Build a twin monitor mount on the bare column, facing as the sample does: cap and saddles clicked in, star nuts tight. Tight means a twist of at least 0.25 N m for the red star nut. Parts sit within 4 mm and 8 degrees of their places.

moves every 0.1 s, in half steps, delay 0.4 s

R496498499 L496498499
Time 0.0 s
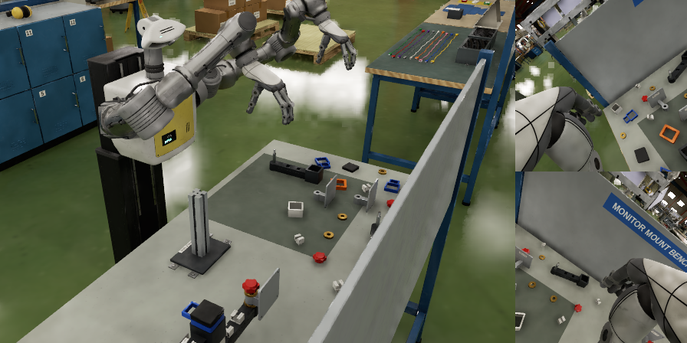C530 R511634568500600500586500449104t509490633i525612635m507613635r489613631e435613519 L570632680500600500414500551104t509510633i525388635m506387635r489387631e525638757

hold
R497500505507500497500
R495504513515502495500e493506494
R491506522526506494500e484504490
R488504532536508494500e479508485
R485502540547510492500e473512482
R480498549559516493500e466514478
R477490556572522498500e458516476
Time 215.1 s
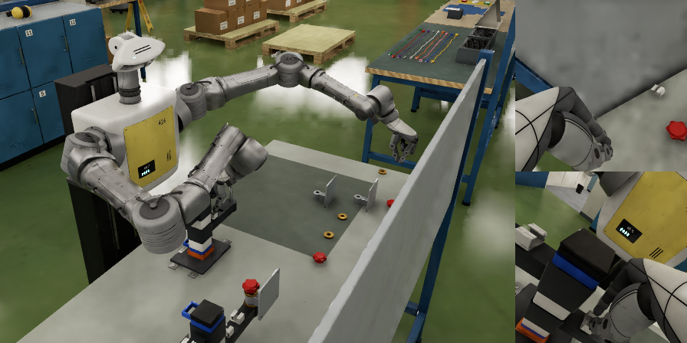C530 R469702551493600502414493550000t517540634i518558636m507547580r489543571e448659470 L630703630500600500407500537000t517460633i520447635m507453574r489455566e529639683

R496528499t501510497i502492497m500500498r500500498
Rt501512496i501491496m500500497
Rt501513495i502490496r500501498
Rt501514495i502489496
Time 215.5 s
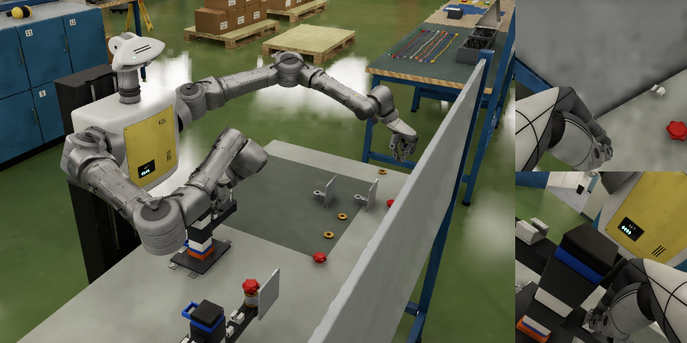C530 R469704551493600502414493550000t517540635i518554635m507547580r489543571e448660470 L630702630500600500407500537000t517460633i520447635m507453574r489455566e529639683

Rt501516495i502488495m500500499
Rt502517494i503487494r500500499
R498530500t502518494i503486494m500500499
R497532497t502519493i503485493r500500499
R492528500502498500500t502518493i500486493m500500499
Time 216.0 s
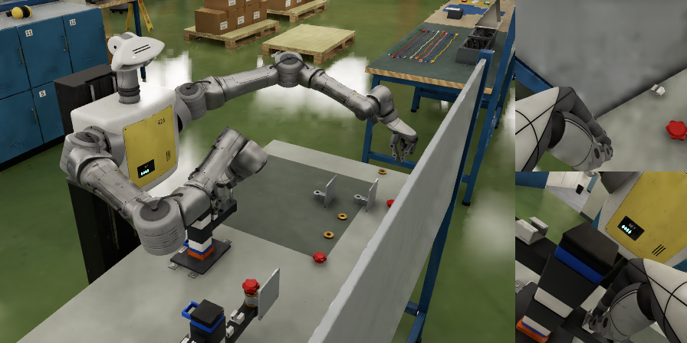C530 R469704551493600502414493550000t517539635i518554635m507547577r489544568e448660470 L630703630500600500407500537000t517460633i520447635m507453574r489455566e530639683

Rt502517494i497485493r500500499
Rt502518493
Rt502520492i503482491m500500499
Rt502521492i504481490
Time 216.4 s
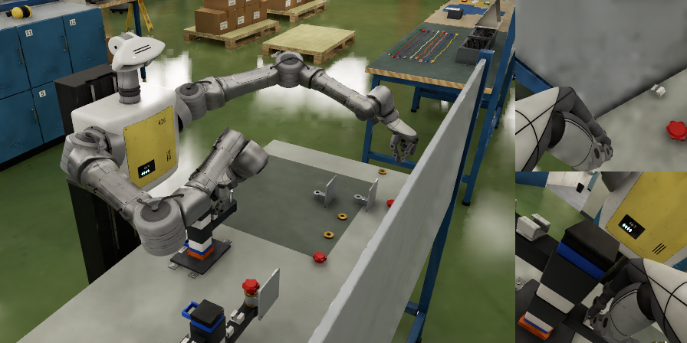C530 R470704551494600502414494550000t517544633i526551634m507547576r489544567e448661470 L630703630499600500407500537000t517460633i520447635m507453574r489455566e530639683

R492520500t502522492i504480490
R492510500t502523491i503479489r500500499
R492492500t502524490i504478489e500492498
R492476500t503526489i504477488m500500499
R494476501t503528488i504477488
Rt503528487i504475486
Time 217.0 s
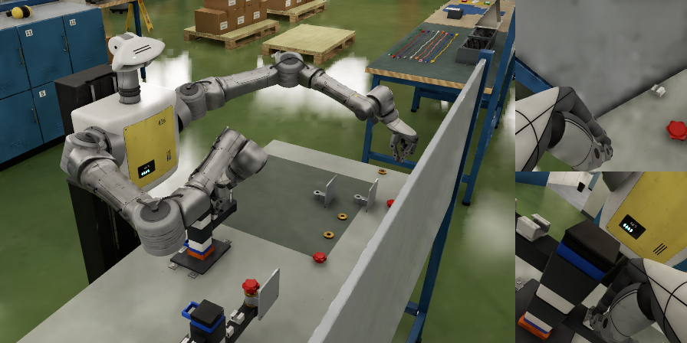C530 R470704551495600502414494550000t517542633i519552634m507547574r489544566e448661470 L630703630499600500407500537000t517460633i520447635m507453574r489455566e529639683

R498498500t503529487i505474486
Rt503530486i505473484r500501499
Rt503531486i505472484m500500499
Rt506527487i505474486m500500497r500501497
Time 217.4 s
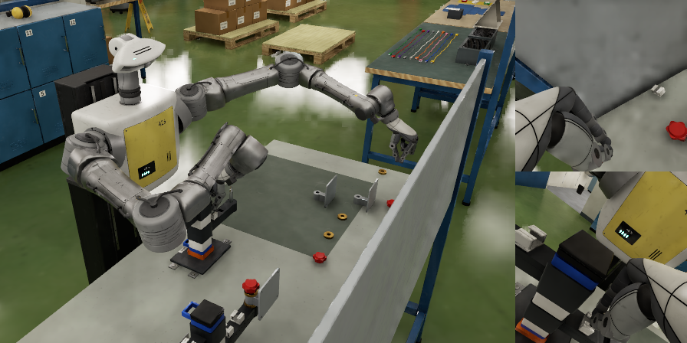C530 R469701551494600502414493550000t517543634i519552634m507547574r489544566e448658470 L630702630500600500407500537000t517460633i520447635m507453574r489455566e529639683

Rt504519492i503483492
R496500499t502510495i502491496m500500497r500501497
Rt500501499i501500500m500500497r500501497
Rt500500499i500502500m500501498r500501498
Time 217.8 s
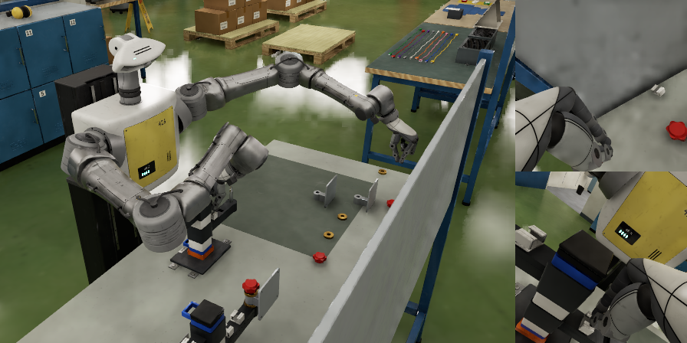C530 R469701551493600503414493550000t517543634i519552634m507547573r489545565e448658470 L630703630499600500407500537000t517460633i520447635m507453574r489455566e529639683

Rm500501501r500500501
Rm500500503r500499503
R498488501t502511496i502489496m500499504r500498504 L499502487502504499500t500499499i500496500
R500468508t499496501i499503501m499499510r500497510 L501508467505514497500t499507500i499487502m500500502r500501502
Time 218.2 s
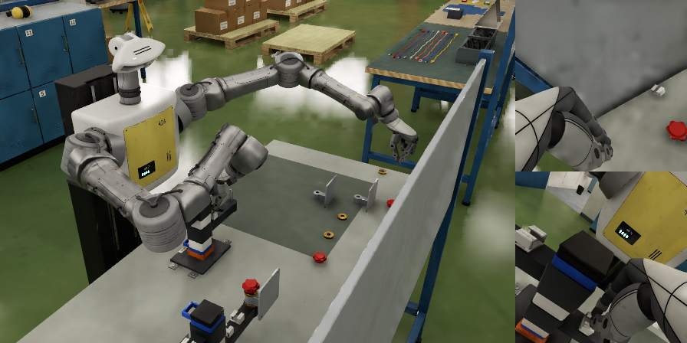C530 R469701551493600503413493550000t517541633i519554635m507548569r489546560e448658470 L630703630500600500407500537000t517460633i520447635m507453574r489455566e529639683

R510450521t499497501 L504514448510526494500t497515500i498477502m500500505r500501505
R520436537i499504501 L505518435512540491500t497516501i497476501m499500506r500501505
R526434547i500501501 L503518433515548487500i497485498
R526440549t500501500i500499500e541460546 L502516437514550485500t499503500i498495498e521520452
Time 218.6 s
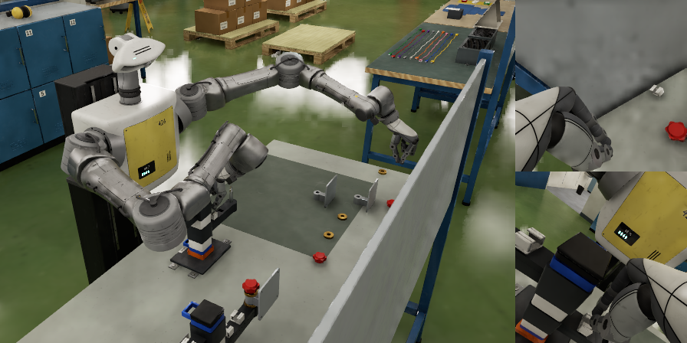C530 R469698552493600503414493550000t517542633i520554635m507547574r489544566e449656471 L630704627500600501409500542000t517461633i520445636m507453575r489455566e530640681

R521452544e532464540 L502514439512550482500e519520455
R515462534t503515494i503481492m500500499r500501499 L501514441512552482500t500499500e515524454
R508474518t508536481i508461476m500500497r500500497 L501518443511552480500t500499500
R503488507t499498501i497502501m500500501r501500500 L501518445509552479500
